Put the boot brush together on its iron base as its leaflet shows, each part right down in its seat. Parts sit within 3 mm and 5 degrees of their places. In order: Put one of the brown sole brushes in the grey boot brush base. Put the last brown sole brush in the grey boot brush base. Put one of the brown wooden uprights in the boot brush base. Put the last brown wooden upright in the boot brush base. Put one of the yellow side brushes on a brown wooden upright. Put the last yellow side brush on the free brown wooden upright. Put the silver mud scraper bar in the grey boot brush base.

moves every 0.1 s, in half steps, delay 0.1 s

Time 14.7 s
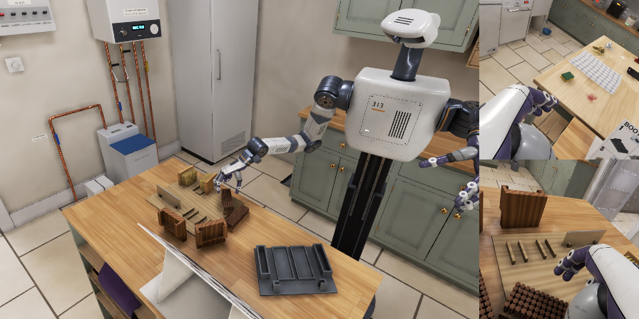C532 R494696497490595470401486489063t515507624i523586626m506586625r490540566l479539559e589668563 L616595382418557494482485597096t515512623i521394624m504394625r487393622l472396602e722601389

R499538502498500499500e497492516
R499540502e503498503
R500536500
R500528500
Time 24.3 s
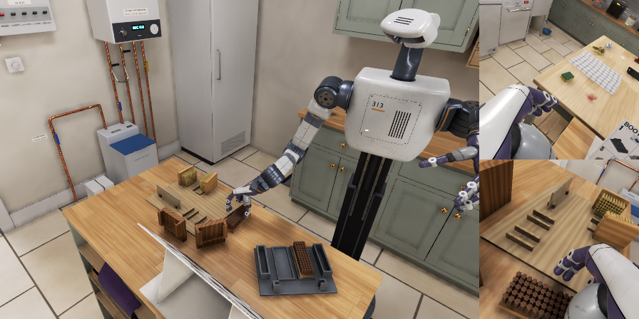C532 R505706474484596476418500557064t515507625i524586626m506586625r490540566l479539560e571674545 L616595382418557494482485597096t515512623i521394624m504394625r487393622l472396602e722601389

R500514500
hold
hold
hold
R506500495
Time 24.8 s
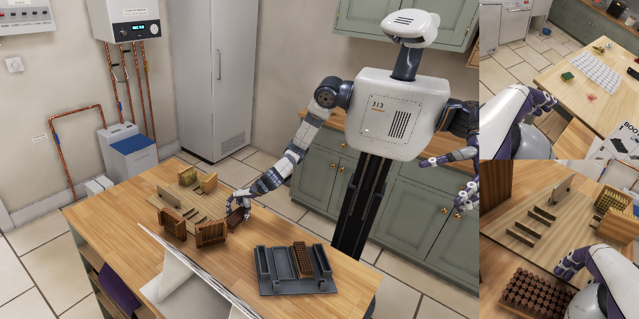C532 R505708474484596476418500557064t515507625i524586626m506586625r490540566l479539560e572674545 L616595382418557494482485597096t515512623i521394624m504394625r487393622l472396602e722601389

R509500492
R508500494
hold
hold
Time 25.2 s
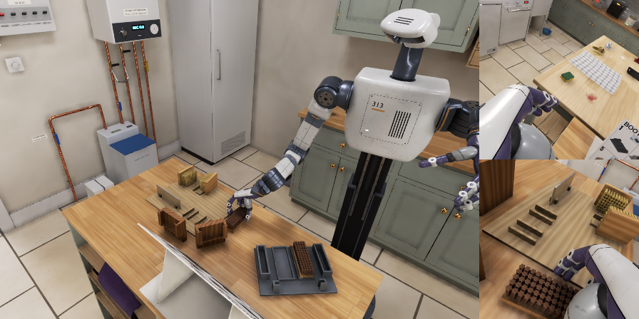C532 R506708473484596476418500557064t515507625i524586626m506586625r490540566l479539560e572674544 L616595382418557494482485597096t515512623i521394624m504394625r487393622l472396602e722601389

hold
Rt500511500i500489500m500488500
hold
Rt500511500i500489500m500488500
Rt500510500i500494500
Rt500508500i500494500m500500499
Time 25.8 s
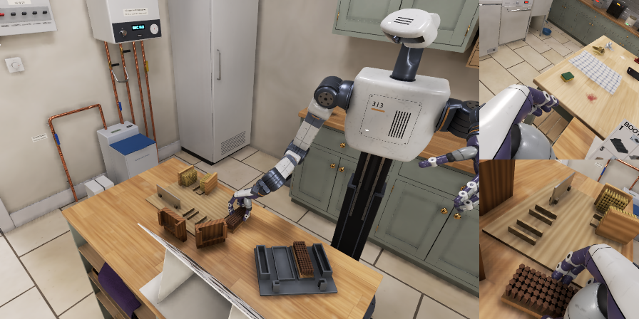C532 R506708473484596476418500557043t515517625i524576626m506575625r490540566l479539560e572674544 L616595382418557494482485597096t515512623i521394624m504394625r487393622l472396602e722601389

Rt500499500i500497500m500499500
Rt501509497i499493498m500493498r500500499l500500499
Rt502521494i499488497m500488497r500500497l500500497
Rt503531490i498484496m499485495
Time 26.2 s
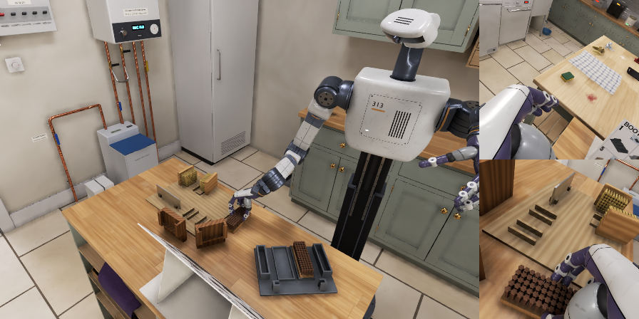C532 R506708473484596476418500557037t515520624i524572625m506572625r490540565l479539559e572674544 L616595382418557494482485597096t515512623i521394624m504394625r487393622l472396602e722601389

Rr500500497
R501488498t503531490i498484496m499485495r500500497l501501498e491498502
R500466500l501501498e485498500
R508442488500498500500r500500497l501501498e484500489
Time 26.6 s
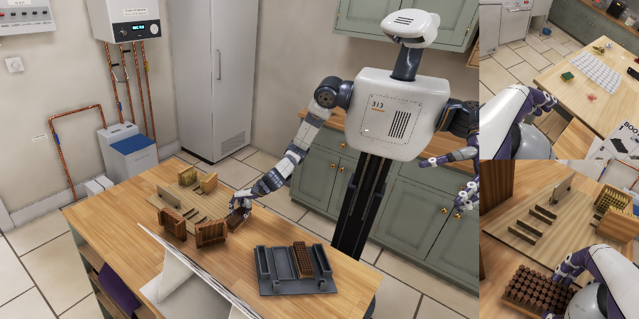C532 R506707473484596476418500557035t515522624i523572625m506572625r490540562l479540556e571674544 L616595382418557494482485597096t515512623i521394624m504394625r487393622l472396602e722601389

R521428471500494500500t503529491r500500497l500500498e483502472
R542436444502484501500t502527492i499485496m500486496l500500498e484504462
R560462418502472499500t502526493m500487496r500501497l500500498e488506457
R571484402503462497500t502525493i499486497l500501498e491506452
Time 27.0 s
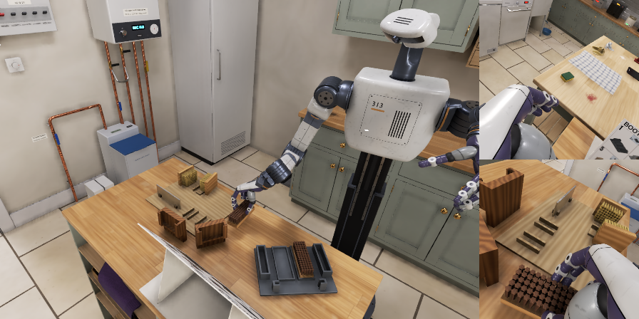C532 R510695467485596475415500553035t515521624i524572625m506572625r490540559l479540554e569674540 L616595382418557494482485597096t515512623i521394624m504394625r487393622l472396602e722601389

R575494395503456497500t502524493i498487497e492506450
R574494397502456499500t502524494m499488496r499501499l500501499e493506448
R574494397502454499500t502523494r499501499l500501499
R574494399502456499500i499488497
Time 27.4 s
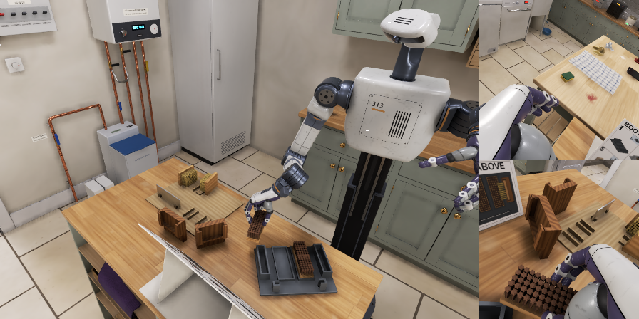C532 R525693447493596475404500527035t515521624i523572625m507572625r490541557l478541552e567676530 L616595382418557494482485597096t515512623i521394624m504394625r487393622l472396602e722601389

R577492396503456497500r500502499
R570504406502466499500
R556522423502478499500e502496451
R538538451500490500500t502525493i499487497e485494475
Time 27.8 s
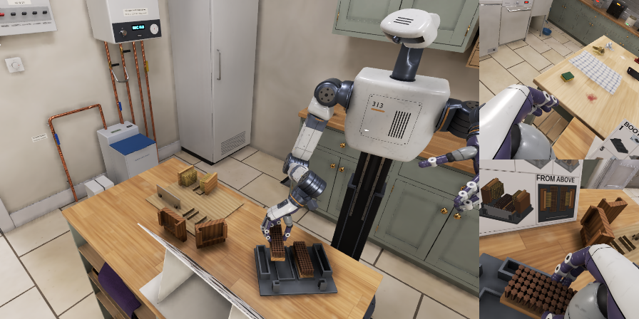C532 R542693425501597477400500497035t515521624i524571625m506572625r490543556l478542551e568676514 L616595382418557494482485597096t515512623i521394624m504394625r487393622l472396602e722601389

R515542477e478494498
R503534497
R499516502
R499504502
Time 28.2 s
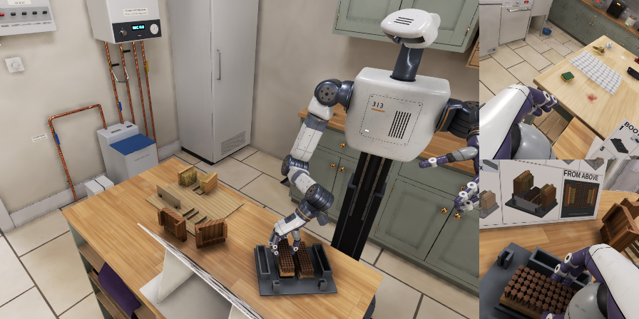C532 R545700420502597477400500494035t515521624i524571625m506572625r490543556l478542551e565675514 L616595382418557494482485597096t515512623i521394624m504394625r487393622l472396602e722601389

hold
R500500500
hold
R498502501502498499500
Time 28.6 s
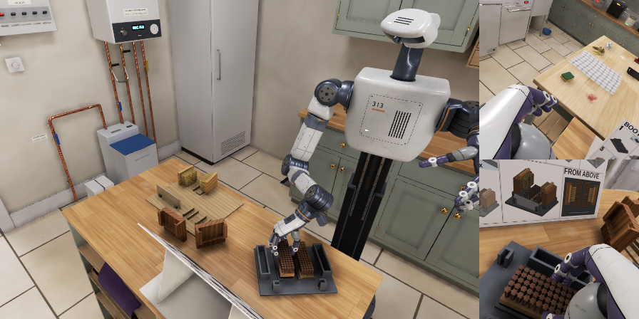C532 R545701420502597476400501494035t515521624i524571625m506572625r490543556l478542551e565675514 L616595382418557494482485597096t515512623i521394624m504394625r487393622l472396602e722601389

R497504503
R497508503
R499510502
R501508498
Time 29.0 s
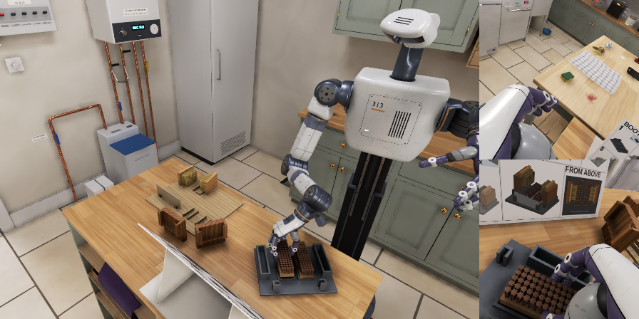C532 R545702421503597478400501493035t515521624i524571625m506572625r490543556l478542551e565675515 L616595382418557494482485597096t515512623i521394624m504394625r487393622l472396602e722601389

R502506494
R501506496498500499500
R501508502494500500500
R500510506492500500500
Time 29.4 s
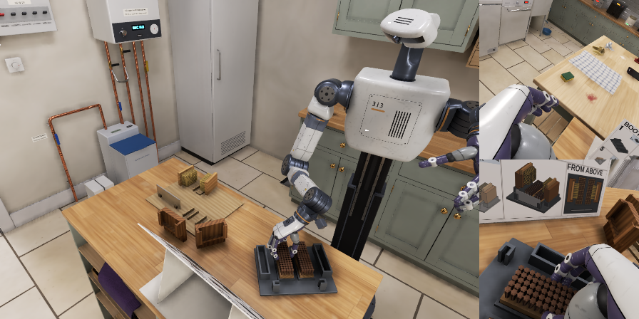C532 R545703420503597477400501493035t515521624i524571625m506572625r490543556l478542551e565675514 L616595382418557494482485597096t515512623i521394624m504394625r487393622l472396602e722601389

R500512506492500500500
R499510502
R500510500
R500512500
